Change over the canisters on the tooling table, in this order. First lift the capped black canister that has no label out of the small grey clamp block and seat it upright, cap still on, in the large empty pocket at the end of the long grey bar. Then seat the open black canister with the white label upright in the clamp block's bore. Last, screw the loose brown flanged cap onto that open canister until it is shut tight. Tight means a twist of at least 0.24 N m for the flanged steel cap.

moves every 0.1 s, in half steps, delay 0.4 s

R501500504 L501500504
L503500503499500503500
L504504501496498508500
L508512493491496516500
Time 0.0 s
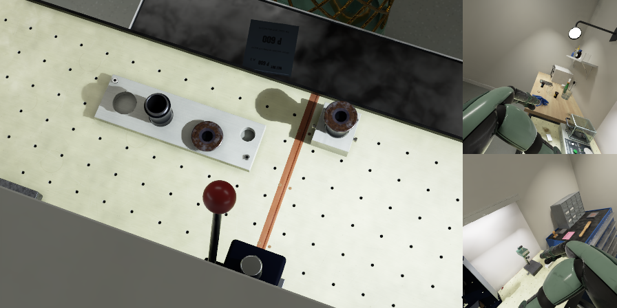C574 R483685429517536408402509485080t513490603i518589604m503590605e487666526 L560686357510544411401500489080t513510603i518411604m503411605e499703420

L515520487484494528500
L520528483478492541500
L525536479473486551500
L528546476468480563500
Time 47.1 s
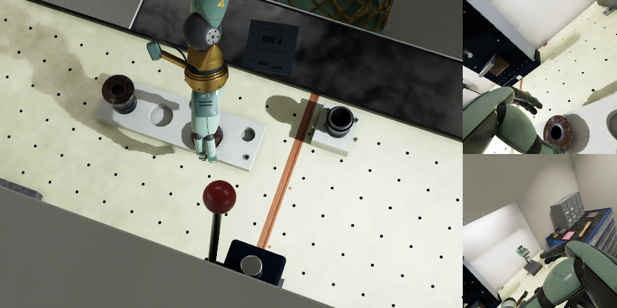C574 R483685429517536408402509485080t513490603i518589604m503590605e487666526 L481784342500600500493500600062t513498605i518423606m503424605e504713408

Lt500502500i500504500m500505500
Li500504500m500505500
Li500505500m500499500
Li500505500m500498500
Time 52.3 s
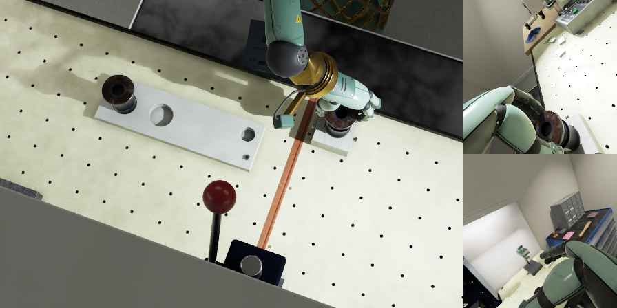C574 R483685429517536408402509485080t513490603i518589604m503590605e487666526 L536770346501600500400501508048t512495605i518435605m503435605e512704401

Le480544509
Lt503483499e483548506
Le487548506
Le491546505
Re498500494 Le497550503
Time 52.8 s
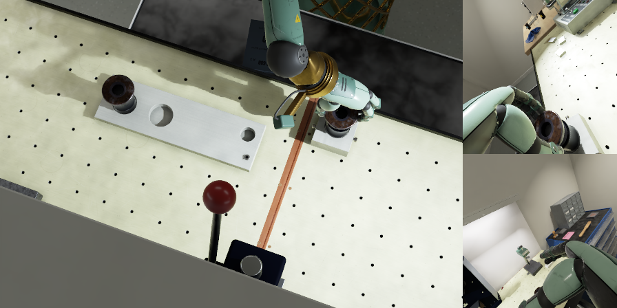C574 R483685429517536408402509485080t513490603i518589604m503590605e487666527 L536770346501600500400501507048t512495605i518435605m503435605e509709402

Le501552502
Le504538499
hold
Lt500483499
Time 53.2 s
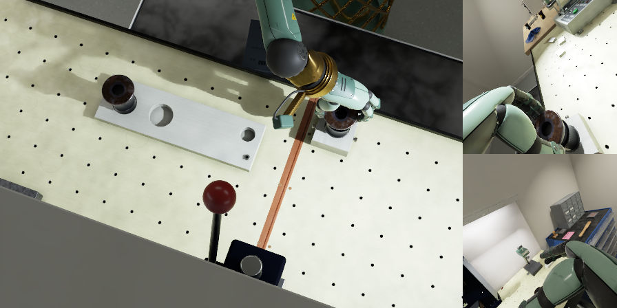C574 R483685429517536408402509485080t513490603i518589604m503590605e487666526 L536770346500600500400500508048t514495605i518435605m503435605e506716404

hold
hold
L502504506
L503508508499500503500
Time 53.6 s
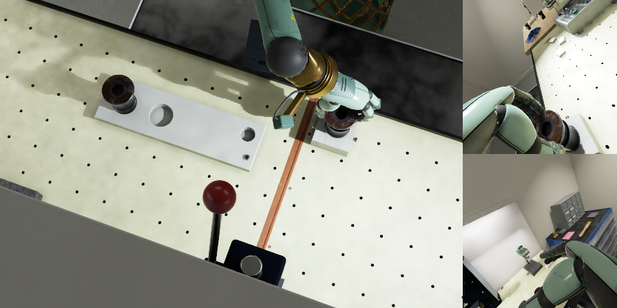C574 R483685429517536408402509485080t513490603i518589604m503590605e487666527 L536770346501600500400501508048t514495605i518435605m503435605e506723405

L504508505
L501508504
L501506504
hold
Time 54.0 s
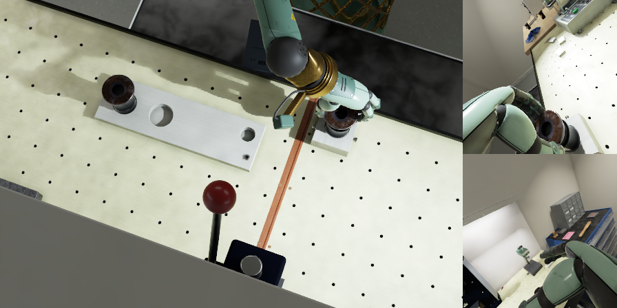C574 R483685429517536408402509485080t513490603i518589604m503590605e487666527 L536771346500600500400500508048t513495605i518435605m503435605e506724405

L502500506
hold
hold
L501502502500510500500t500480498i500514497m500507499
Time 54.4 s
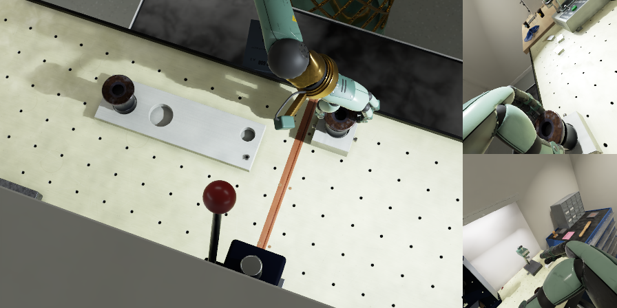C574 R483685429517536408402509485080t513490603i518589604m503590605e487666526 L536773346499600500400500508048t513495605i518435605m503435605e506724405

L501504502501524497500t501471495i500520495m500509498
L499502503500542500500t501469495m500510498
L501502502501554502500t501468495i499521495m501511498e481496525
L508502493509536508500
L514500485517514513500
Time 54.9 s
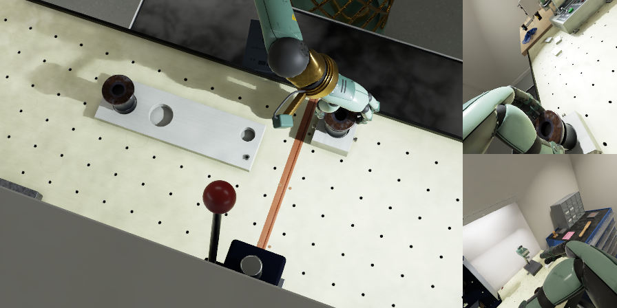C574 R483685429517536408402509485080t513490603i518589604m503590605e487666526 L536773346500600500401500516047t513495605i518436605m503436605e505724407

L516498484512514511500
L512498492504528507500
L508498497498552507500
L504498499494572508500t504468494i498517495m500507497e493458511
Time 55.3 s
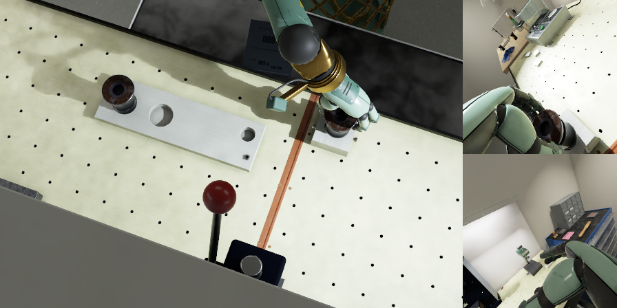C574 R482685429517536408402509485080t513490603i518589604m503590605e487666526 L536773345496600506409494541045t512495605i519438605m504437605e503722408

L504498499492574507500e508434499
L504498501491570505500e535408484
L504498501491568505500
L504496501494568506500
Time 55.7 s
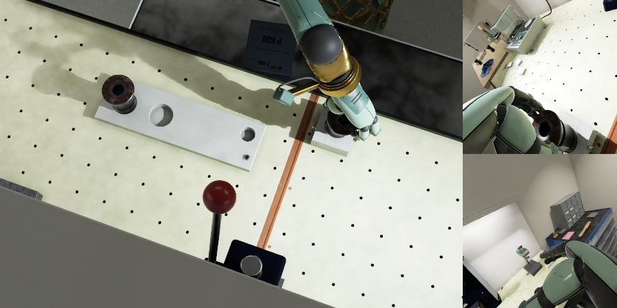C574 R482685429518536408402509485080t513490603i518589604m503590605e487665526 L537773344492599512426486566044t511496605i519439605m504438605e506716405

L504496501494570506500e544478473
L502498499492572507500
L502498499492574507500
L504496501492572509500t498468494
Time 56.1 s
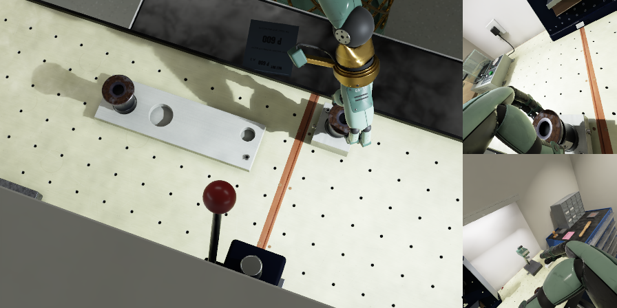C574 R483685429518536408402509485080t513490603i518589604m503590605e487666526 L537773344492599512477487596044t514495604i517439605m503439604e516696400

L504496501494560506500
L504498499495540504500
L506498498497520503500
hold
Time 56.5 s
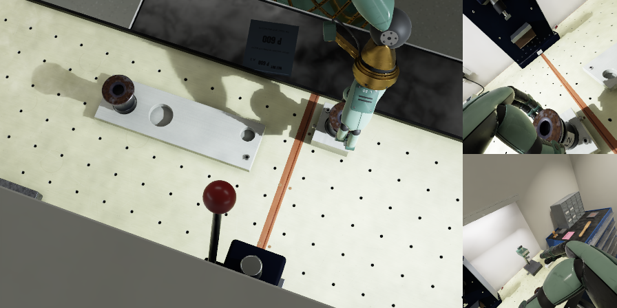C574 R482685429518536408402509485080t513490603i518589604m503590605e487666526 L536773344492599511532492594044t516495604i517438605m503439604e525696394

Lt496468494i500518495m501507498
hold
L503498501495500497500t497481498i500511498m500504499e485504505
L497498509489500491500t500497500i499502500m500501500
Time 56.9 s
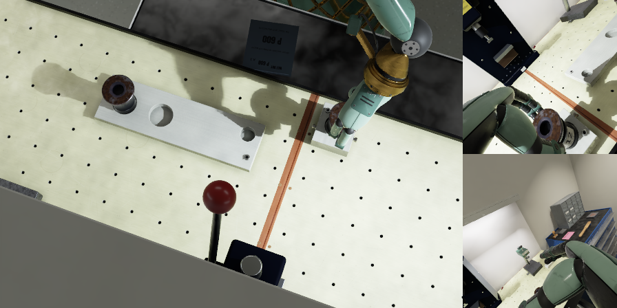C574 R482685429518536408402509485080t513490603i518589604m503590605e487666526 L536773344492599511549494587044t516495604i517438605m503438604e528697392

L492498515484500489500t502501500i499499500m500499500
L491498516487500492500t502502500i499498500m500498500
L492498513492494494500t501503500i499496500m500497500
L497498509497478497500t500504500i500492500m500491500
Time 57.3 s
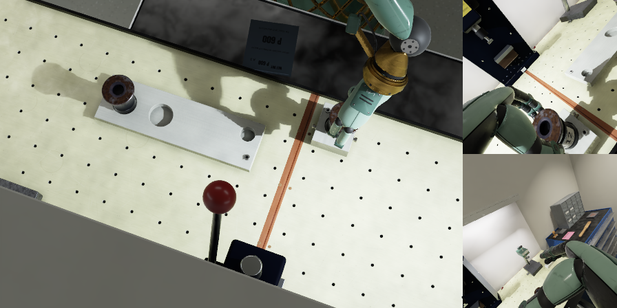C574 R483685429518536408402509485080t513490603i518589604m503590605e487666526 L536773345495600507549496587045t514496604i518438605m503438605e525697393

L500498506499460498500t498503500i500489500m500490500
L503498503500444500500t498498500i500491499m500491500
L503498503500436500500t498496500i500496500m500496500
L503498501500436500500i501500500
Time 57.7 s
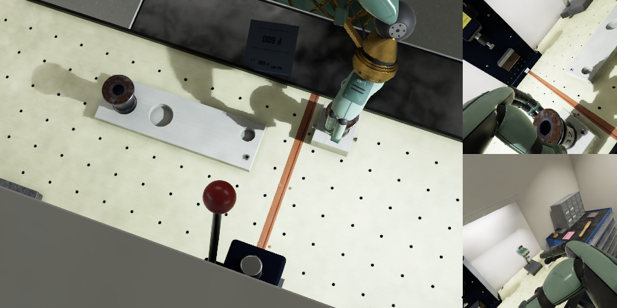C574 R483685429517536408402509485080t513490603i518589604m503590605e487666527 L535774346500600500542500591054t516500604i517432605m503433605e520695397

L501500502498442501500t499497500
L501500502498456501500i500501500
L501498504500472500500
L501498504500486500500
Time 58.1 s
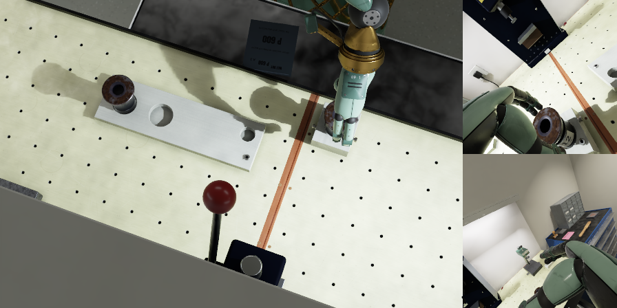C574 R483685429517536408402509485080t513490603i518589604m503590605e487666526 L535773346500600500497500600060t514498604i517424605m503425605e515693403

hold
hold
hold
L501500504
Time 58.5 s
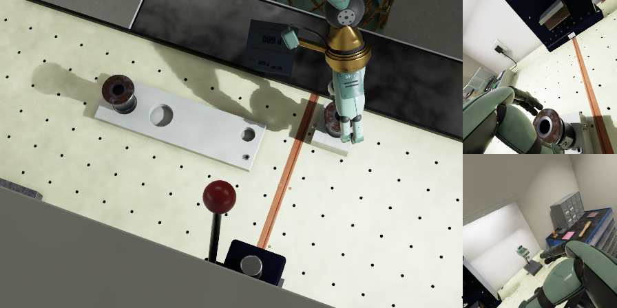C574 R483685429517536408402509485080t513490603i518589604m503590605e487666526 L535773346500600500473500596058t513496604i518425605m503425605e515691404

Le492512501
Le477524508
Le470536510
Le465544514
L503500503e466552513
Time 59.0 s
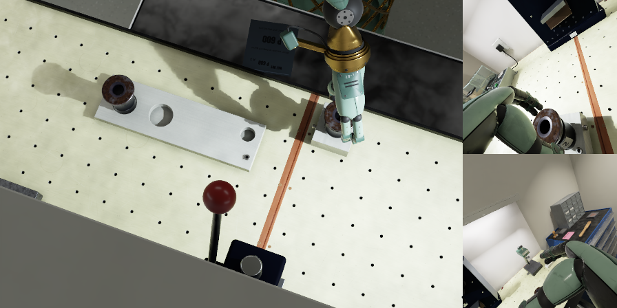C574 R483685429517536408402509485080t513490603i518589604m503590605e487666526 L535773346500600500473500596058t513496604i518425605m503425605e514692405

Le474548511
L502500506
hold
hold
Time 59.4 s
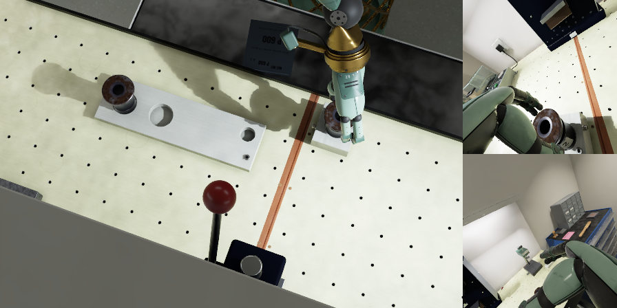C574 R483685429517536408402509485080t513490603i518589604m503590605e487666526 L535773346500600500473500596058t513496604i518425605m503425605e508698407

hold
Lt500497500i500502500m500502500
Lt500494500i500505500m500505500
Li500505500
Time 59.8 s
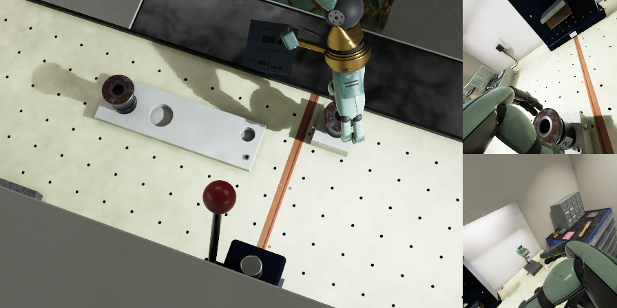C574 R483685429517536408402509485080t513490603i518589604m503590605e487666526 L535773346500600500473500596058t513496604i518425605m503425605e505704409

Lt500499500i500505500m500505500
Li500505500m500505500
L503500501i501500500m500505500
Lt500496500i500501500m500500501
Lt501483499i500508499m500502499
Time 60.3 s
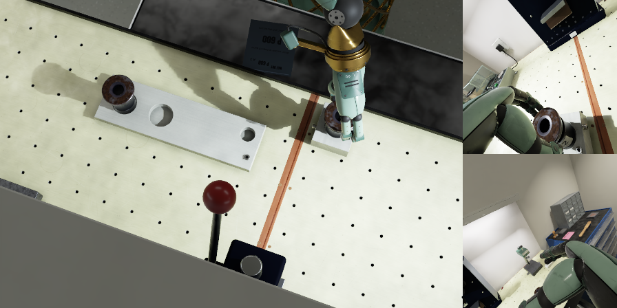C574 R483685429518536408402509485080t513490603i518589604m503590605e487666526 L535773346500600500473500596051t513493604i518429605m503429605e505704409

Lt502472496i499516498m500506499
Lt502468493i499520496m500510497
Lt502471494
L497498497509500495500t502470493i499523496m501511498
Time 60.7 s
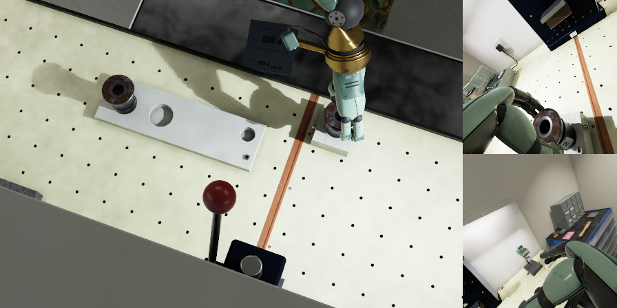C574 R483685429517536408402509485080t513490603i518589604m503590605e487666526 L535773346500600500473500596050t513495604i518431605m503432605e505704409

L489496487520500489500
L491494486516508490500i500521496
L495496491507520496500
L496498493504540501500
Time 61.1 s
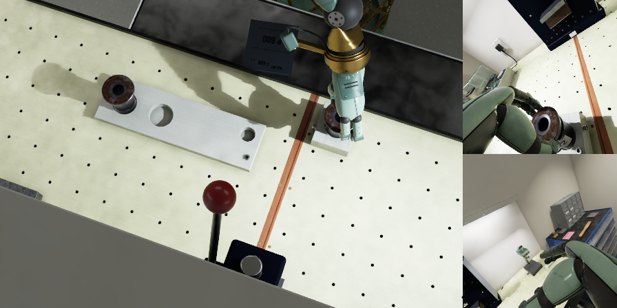C574 R483685428517536408402509485080t513490603i518589604m503590605e487666526 L535774346500600501473499596043t513489604i517432605m503434605e506703408

L494498496504562507500
L495498497505578509500
L495498497506588511500t504467492i499517496m500508498
L495496497504592513500e556502460
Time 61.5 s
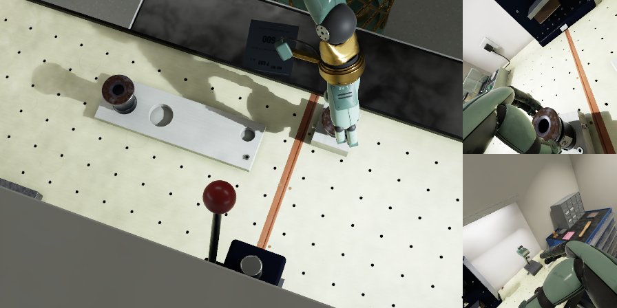C574 R483685429518536408402509485080t513490603i518589604m503590605e487666526 L534774344507599511484490598043t512491604i518435605m503435605e511699404

L495496497504594513500
L494496500504594511500
L494496500504592511500
L494496500506588511500
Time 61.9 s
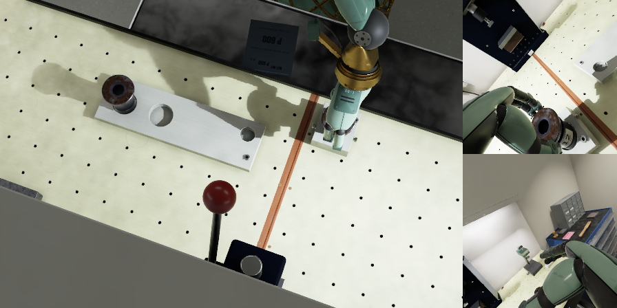C574 R483685429518536408402509485080t513490603i518589604m503590605e486666526 L534774344508599512542486589043t513492604i518436605m503436605e523696395

L494496502506582511500e548552473
L495496504503568509500t499467492m501505498
L497496503501552508500
L497494503500532506500
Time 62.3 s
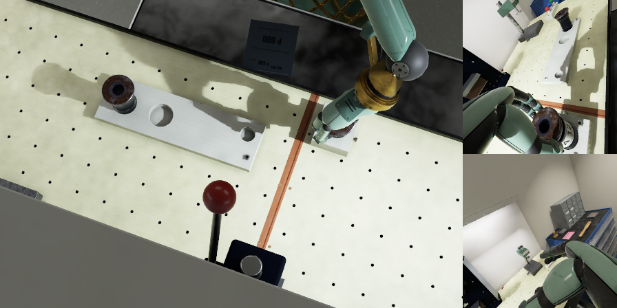C574 R483685429518536408402509485080t513490603i518589604m503590605e486666526 L534774344507599511591489540043t515492605i518436605m503437605e535702387

hold
Lt497468492i499518496m501507499
hold
Lt498469493
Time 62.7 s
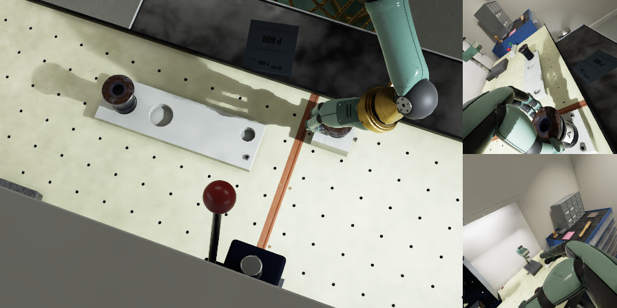C574 R483685429517536408402509485080t513490603i518589604m503590605e486666526 L534774344507599511600493498043t516491604i519435605m503436604e541709384

L498496507493502504500t499485498i499509499m500503499
L503496514486502509500t501500500i499500500m499500500
L504496520485502511500t501502500i500498500m500499500
L506496519486500509500t502502500i500497500m500498500
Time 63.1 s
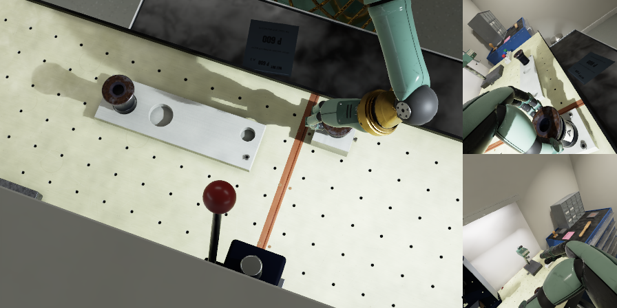C574 R483685429517536408402509485080t513490603i518589604m503590605e486666526 L534774344507599511600494493043t514491604i519435605m504436605e542710384

L505496515491484505500t501502500i500497500m500496500
L503496509496462501500t499505500i499493500m500491500e484482508
L501496504500440500500t498504500m500492500e473478513
L499498503500420500500t498501500i499496500m500495500
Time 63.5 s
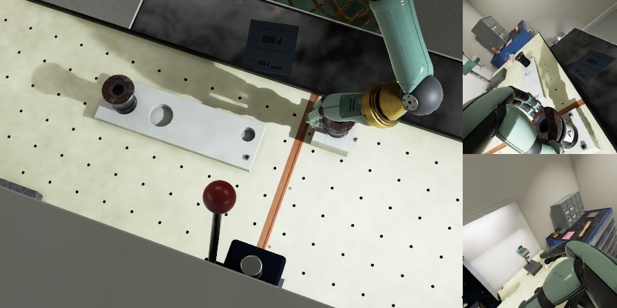C574 R482685428517536408402509485080t513490603i518589604m503590605e486666527 L534774346501600502600499493048t515494604i519432605m503434605e541703386

L500500500500406500500t498499500
L503500501500402500500t499498500e461470528
L503500501500402500500
L503498501500400500500
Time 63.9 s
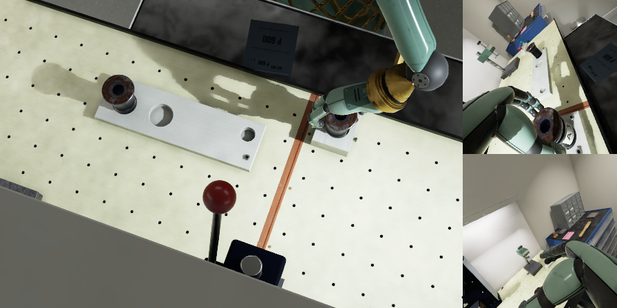C574 R483685429517536408402509485080t513490603i518589604m503590605e487666527 L534773347500600499596500528059t514498604i518426605m503426605e536696389

L503498503500404500500
L503500503500414500500
L501500502500430500500
L503498501500446500500
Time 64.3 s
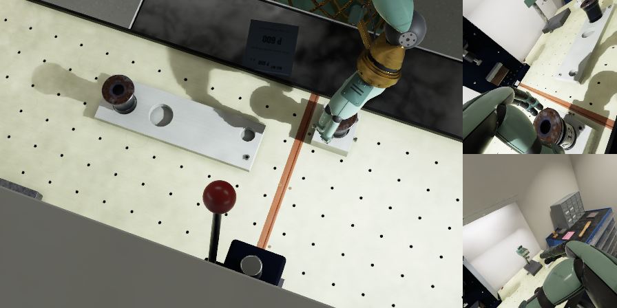C574 R483685429517536408402509485080t513490603i518589604m503590605e487666527 L535774346500600500550500587059t513497604i518425605m503425605e527690396

L503498503500466500500
hold
hold
hold
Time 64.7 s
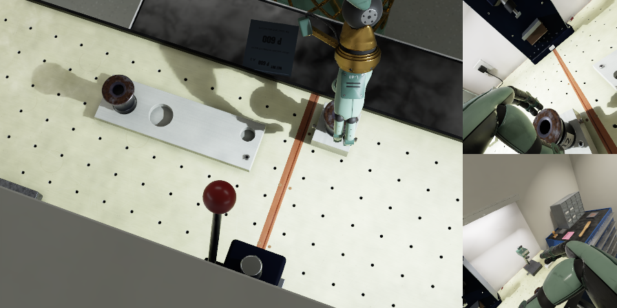C574 R483685429517536408402509485080t513490603i518589604m503590605e487666526 L535774346500600500496500600058t513496604i518425605m503425605e520689401

hold
L501500502
Le484516501
Le467526509
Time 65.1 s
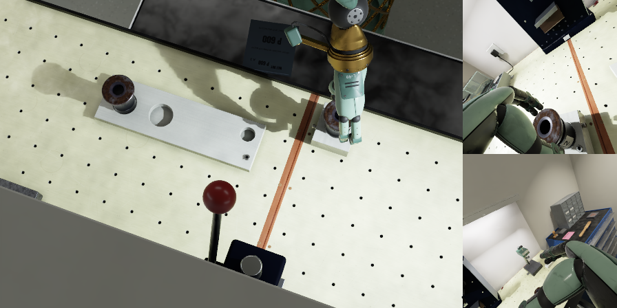C574 R483685429517536408402509485080t513490603i518589604m503590605e487666526 L535773346500600500481500598058t513496604i518425605m503425605e518689403

Le466532511
Le463538515
Lt499499500e463544515
Le468544513
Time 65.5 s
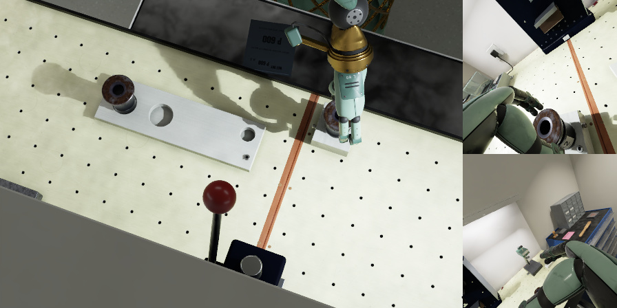C574 R483685429517536408402509485080t513490603i518589604m503590605e487666526 L535774346500600500481500598058t513496604i518425605m503425605e515692404

hold
hold
hold
Lt500499500i500505500m500505500
